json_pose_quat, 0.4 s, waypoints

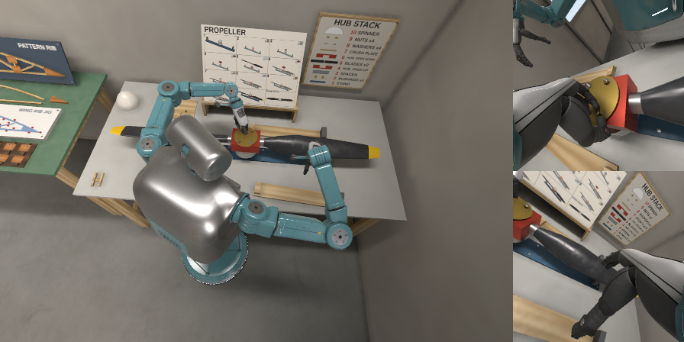R 451 -289 294, 0 0 -100, 97 26 0, 96, tips 15 -22 118, 21 115 118, 4 117 120. L 489 102 170, 0 1 -100, 34 94 1, 7, tips 17 -30 106, 18 -63 108, 7 -43 69. Base. Camera -155 -367 1199, 42 23 -88, 55 -83 4
{"right": {"position": [0.451, -0.289, 0.294], "rotation": [0.001, -0.608, -0.794, -0.002], "gripper": 0.096, "thumb": [0.015, -0.022, 0.118], "index": [0.021, 0.115, 0.118], "middle": [0.004, 0.117, 0.120]}, "left": {"position": [0.489, 0.102, 0.170], "rotation": [0.000, -0.175, -0.985, -0.006], "gripper": 0.007, "thumb": [0.017, -0.030, 0.106], "index": [0.018, -0.063, 0.108], "middle": [0.007, -0.043, 0.069]}, "base": [0.000, 0.000, 0.000]}

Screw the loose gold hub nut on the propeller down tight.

{"right": {"position": [0.451, -0.289, 0.293], "rotation": [0.000, -0.608, -0.794, -0.001], "thumb": [0.015, -0.023, 0.118]}, "left": {"position": [0.489, 0.104, 0.170], "rotation": [0.000, 0.201, -0.980, -0.002], "gripper": 0.008, "middle": [0.007, -0.043, 0.074]}}
